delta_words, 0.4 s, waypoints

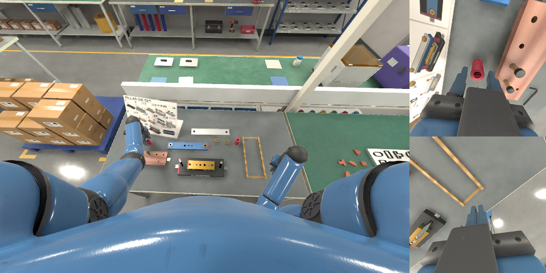R 382 751 220, 0 100 1, 82 1 -58, 5. L -412 864 463, 0 100 0, -4 0 -100, 46. Base. Head 0 60. Camera 928, 0 87 50, 100 0 0

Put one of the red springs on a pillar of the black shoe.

R right 0 open 3 L down 17 tipaway 0 B500500500
